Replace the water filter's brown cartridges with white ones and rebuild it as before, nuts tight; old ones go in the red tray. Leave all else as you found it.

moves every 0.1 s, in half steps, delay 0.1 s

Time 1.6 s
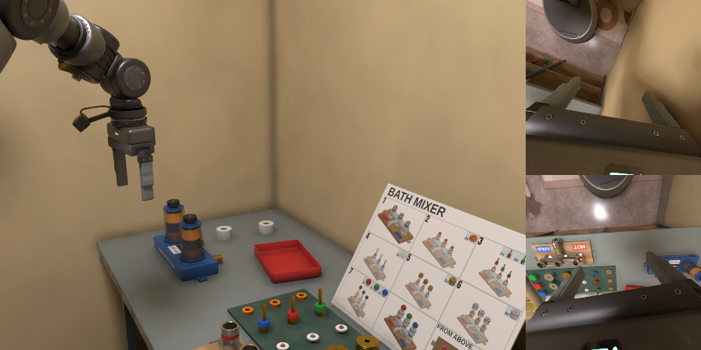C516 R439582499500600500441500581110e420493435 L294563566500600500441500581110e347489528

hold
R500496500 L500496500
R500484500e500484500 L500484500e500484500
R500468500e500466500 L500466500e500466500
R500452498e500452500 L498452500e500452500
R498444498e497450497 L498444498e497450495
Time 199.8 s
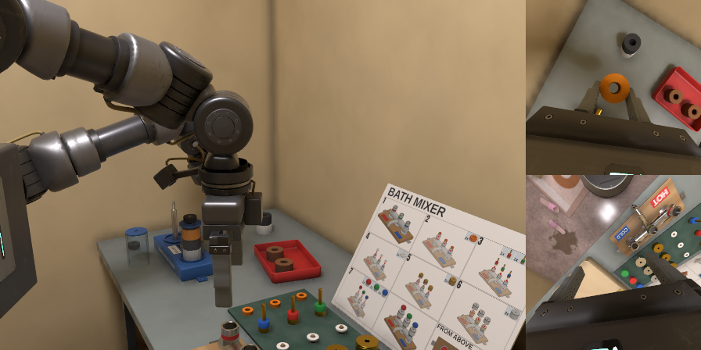C516 R490588414500600500507500600110e433500378 L468626622534589531566500425044e461549545

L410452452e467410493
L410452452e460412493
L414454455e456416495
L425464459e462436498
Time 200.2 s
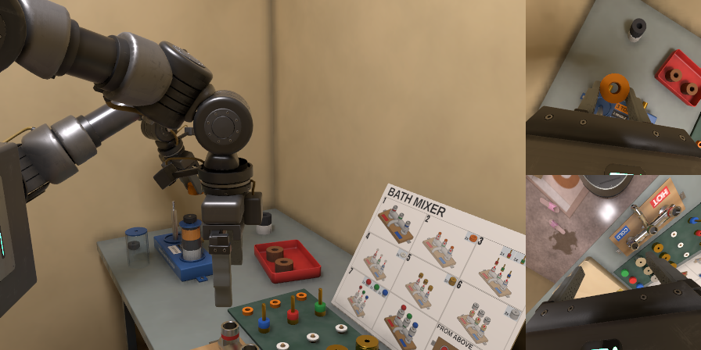C516 R490588414500600500507500600110e433500378 L450616612535589531566500425044e456532543

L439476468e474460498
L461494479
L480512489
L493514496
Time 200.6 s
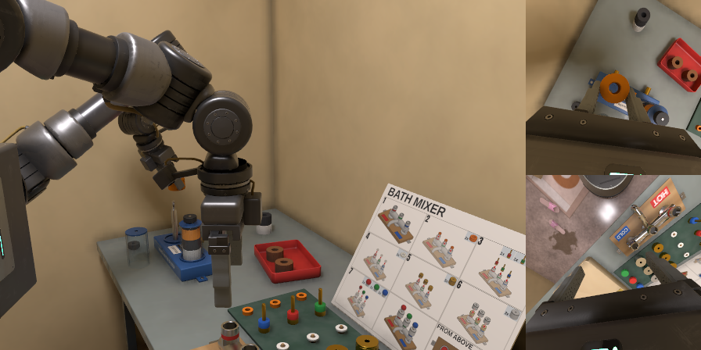C516 R490588414500600500507500600110e433500378 L440612607534589530566500425044e449522543

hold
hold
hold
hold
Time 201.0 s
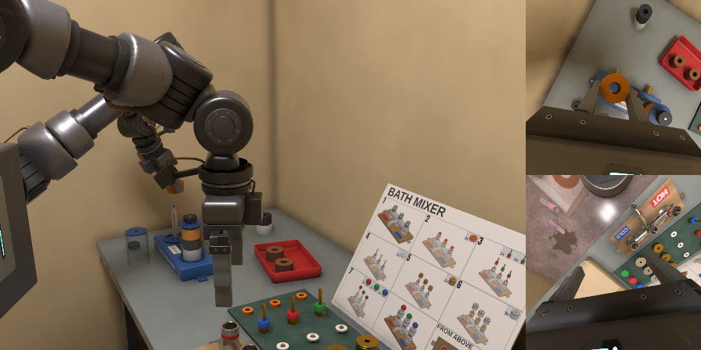C516 R490588414500600500507500600110e433500378 L439613606534589530566500425044e449523544

hold
L511506504
L525512509
L543520518
L562526524
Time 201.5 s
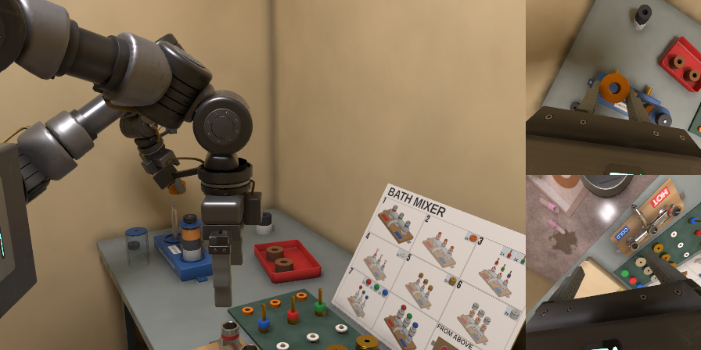C516 R490588414500600500507500600110e433500378 L441614607534589530566500425044e450525544

L578532529
L585536533
L588538536
L590538536
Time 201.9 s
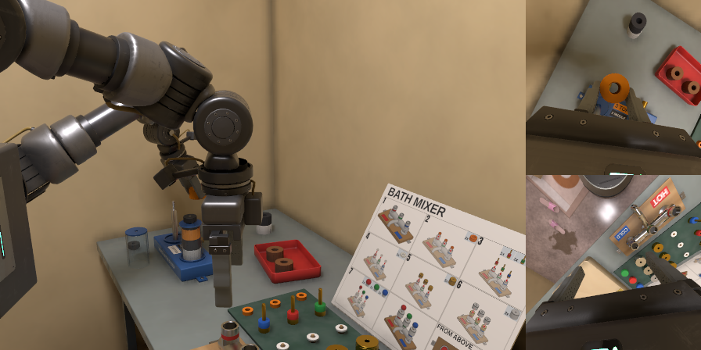C516 R490588414500600500507500600110e433500378 L456621613534589530566500425044e456532543

L590538536
L589538534
L581536532
L572530528
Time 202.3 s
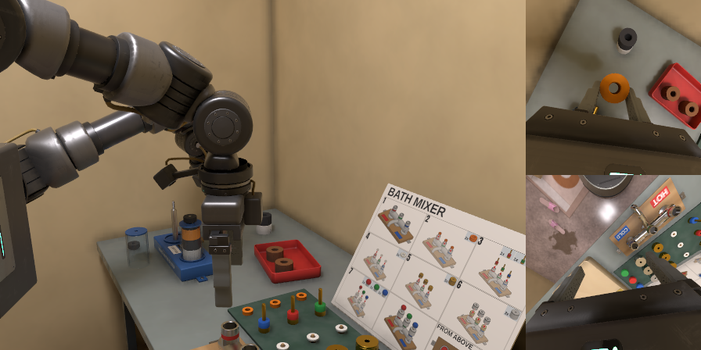C516 R490588414500600500507500600110e433500378 L474629620534589530566500425044e460542544

L553522522
L534514513
L517506506
hold
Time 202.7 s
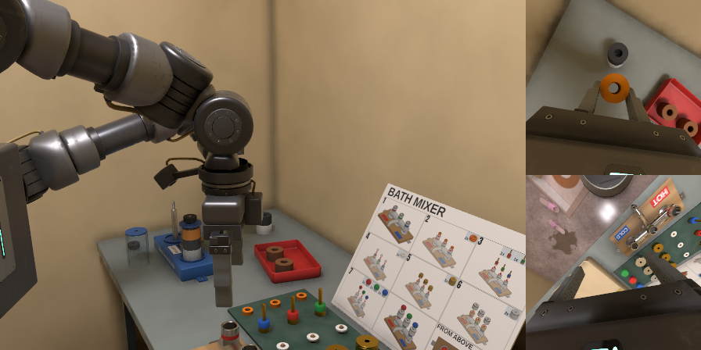C516 R490588415500600500507500600110e433500378 L485634625534589530566500425044e460549547

hold
hold
hold
L508500510
L520500521
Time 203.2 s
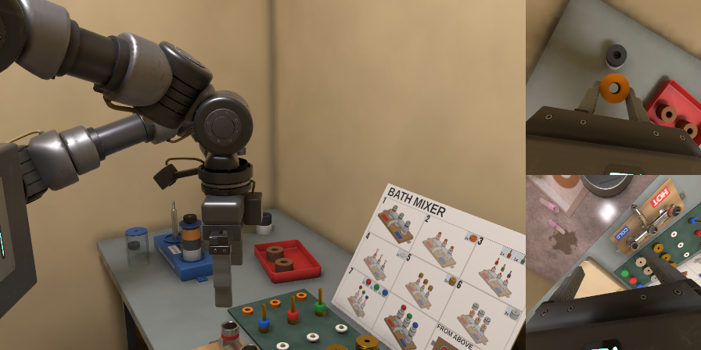C516 R490588414500600500507500600110e433500378 L486634625534589530566500425044e460549547

L537502535
L549504546
L551508550
L546512545
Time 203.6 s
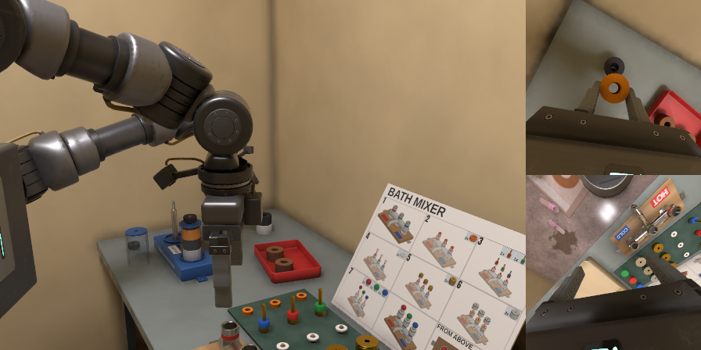C516 R490588414500600500507500600110e433500378 L493635631534589530566500425044e457553554

L529524529
L514534511
L503534503
L502526498
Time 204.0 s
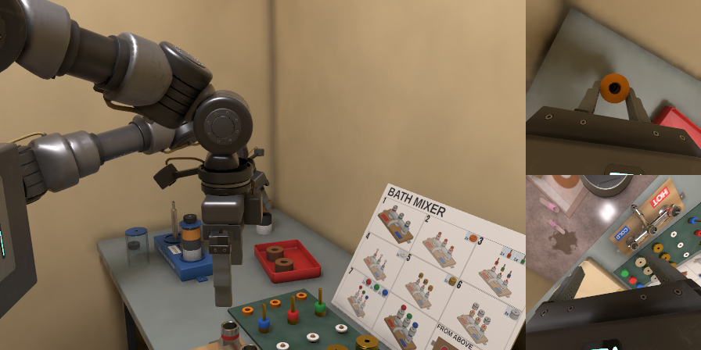C516 R490588415500600500507500600110e433500378 L499640638534589530566500425044e452561562

L498514500
L498504500500498500516
hold
hold
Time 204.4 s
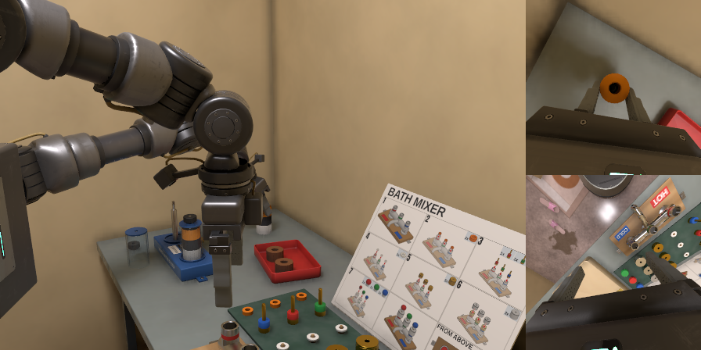C516 R490588414500600500507500600110e433500378 L499643638534589530567500425047e453563562

hold
L500502500
L505510503
L509522508
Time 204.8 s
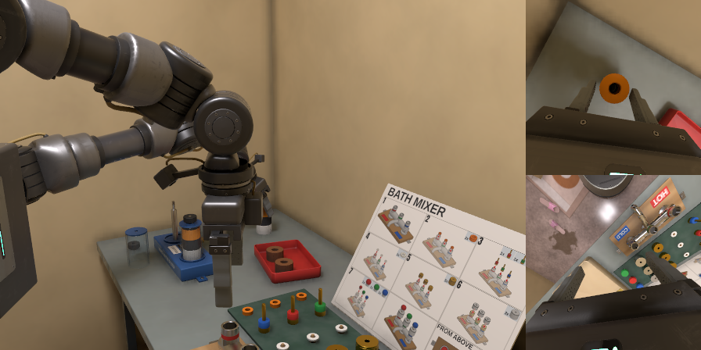C516 R490588414500600500507500600110e433500378 L499643638534589530567500426060e453563562

L508536510
L507546506
L503542503
L502528500
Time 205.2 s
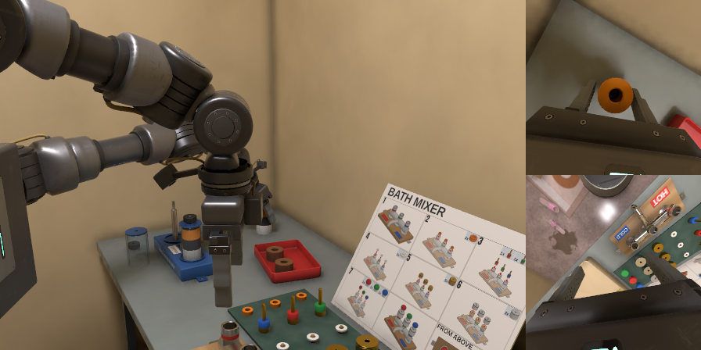C516 R490588414500600500507500600110e433500378 L501650639533589530567500426060e450570565

L498512498
hold
hold
hold
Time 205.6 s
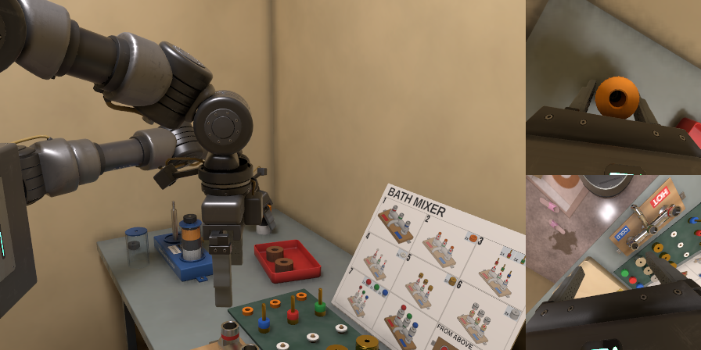C516 R490588414500600500507500600110e433500378 L501654639534589530567500426060e450573565

L500500500
L500500500500500500478
hold
hold
hold
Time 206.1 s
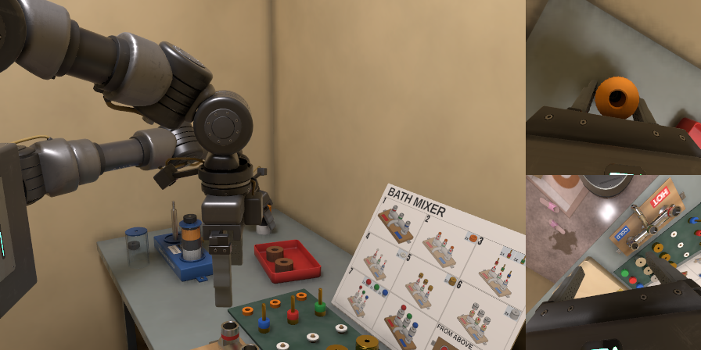C516 R490588414500600500507500600110e433500378 L501654639534589530567500426049e450573565

hold
hold
L500496500500500500492
L500490500
L500486500
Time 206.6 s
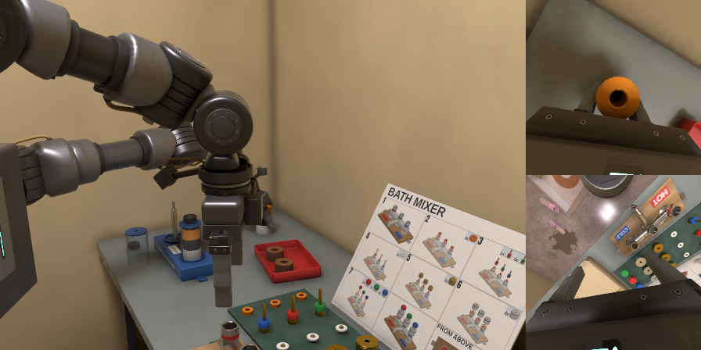C516 R490588414500600500507500600110e433500378 L501654639534589530567500426045e450573565

hold
hold
hold
L498482498
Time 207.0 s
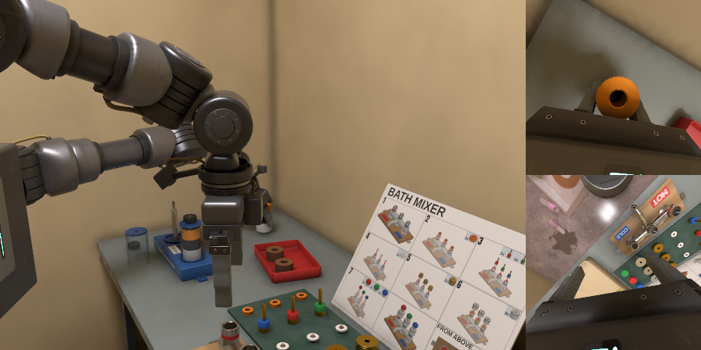C516 R490588414500600500507500600110e433500378 L501652639534589530567500426045e450572565

L493466494
L473446484
L447438470e531420453
L423434459e531410443
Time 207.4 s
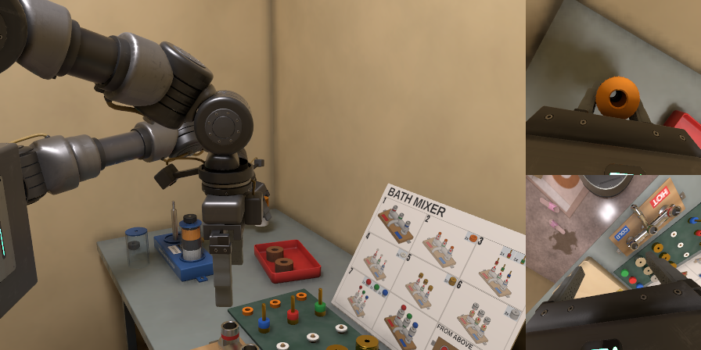C516 R490588415500600500507500600110e433500378 L498645638534589530567500426045e452566562

L410440452
L404444451
L404446451
L404446451
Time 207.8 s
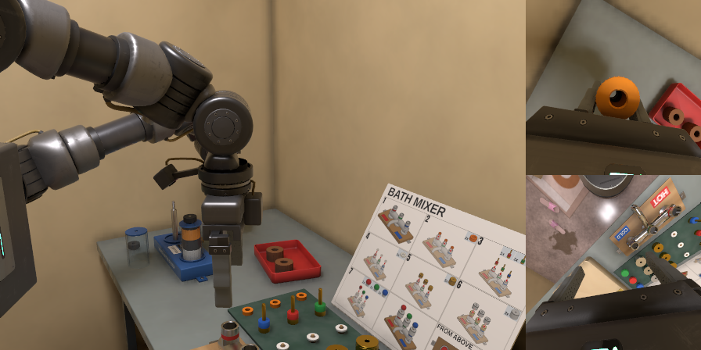C516 R490588414500600500507500600110e433500378 L480633628534589531567500426045e458549551

L403446448
L403446448
L403446448
L403446448
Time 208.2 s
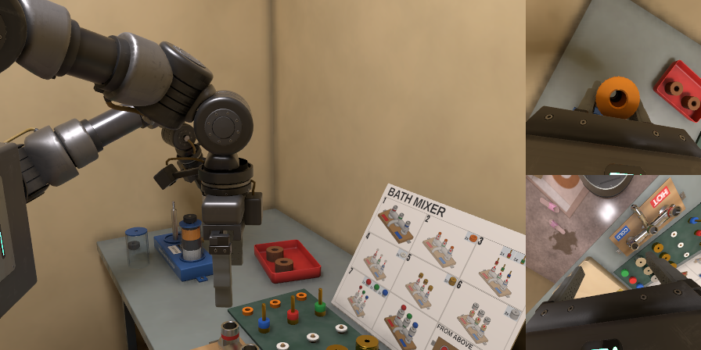C516 R490588414500600500507500600110e433500378 L461622618534589531567500426045e457538545

L407448449e471442492
L420456456e464438496
L434468465e457436499
L454490476e466458505
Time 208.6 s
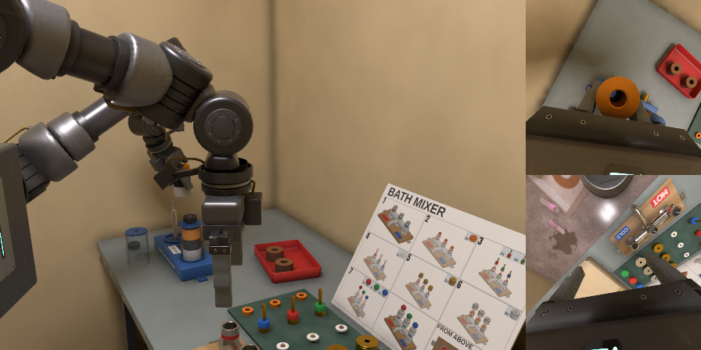C516 R490588414500600500507500600110e433500378 L444612609534589531567500426045e452526543

L472510486
hold
L498508500
hold
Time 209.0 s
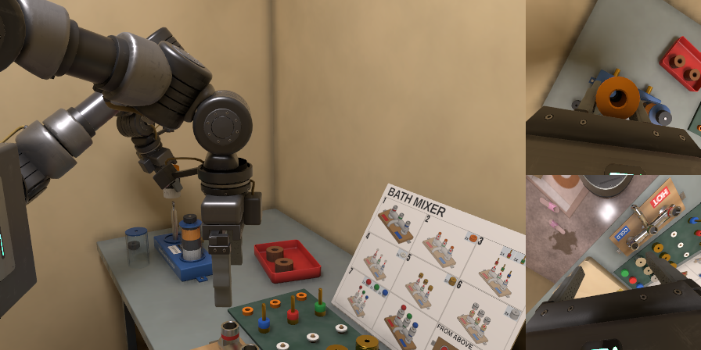C516 R490588414500600500507500600110e433500378 L439613606534589530567500426045e448521544

hold
hold
hold
L502514498
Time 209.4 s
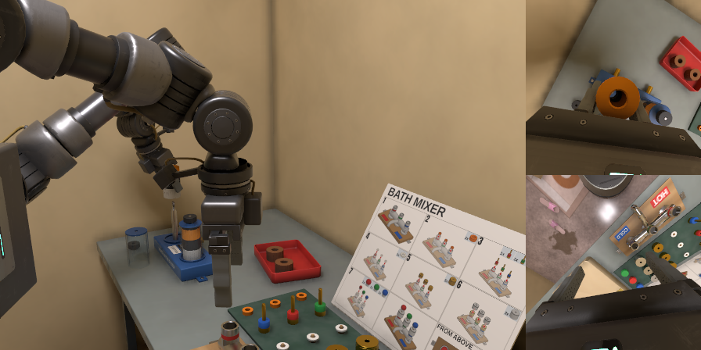C516 R490588414500600500507500600110e433500378 L439613606534589530567500426045e448521544

L502532498
L500550500
L500558500
R500500500 L498562500
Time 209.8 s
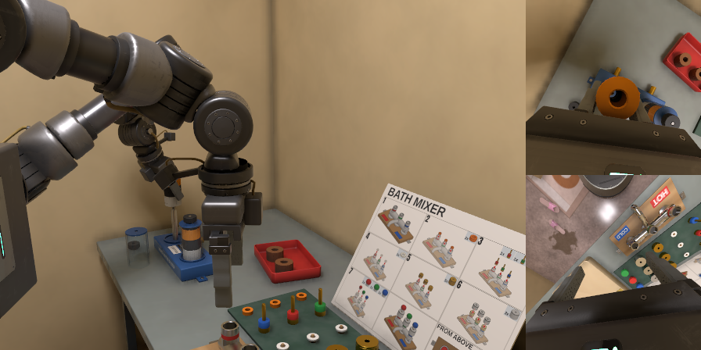C516 R490588414500600500507500600110e433500378 L439620606534589530567500426045e449525546

L498562498
L498562498
L500560498
L500558500
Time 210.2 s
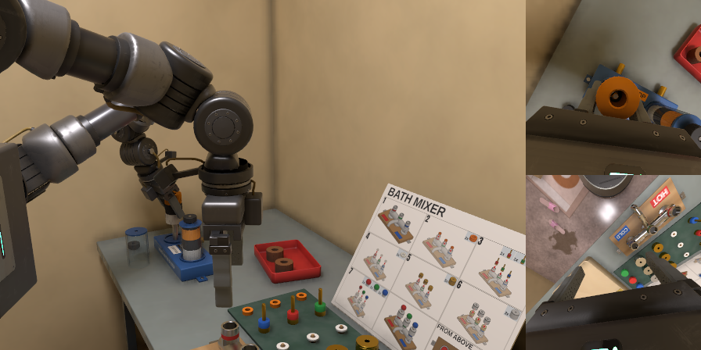C516 R490588414500600500507500600110e433500378 L439633606534589530567500426045e451534551

L500554500
L498544500
L500530498
L500514498
